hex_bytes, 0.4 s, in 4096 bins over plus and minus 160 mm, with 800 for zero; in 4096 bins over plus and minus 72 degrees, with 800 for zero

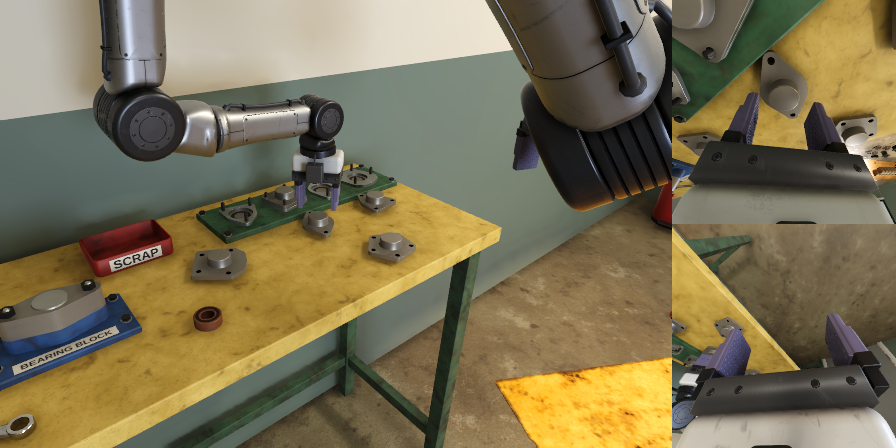R 306 242 611, 0 100 0, 34 0 -94, 94. L -29 409 864, 0 100 0, 99 0 -13, 58. Base. Camera 1323, 1 47 88, 100 -2 0

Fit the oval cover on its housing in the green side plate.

8008008008008008000007FF7FB97780080180E61D800800800
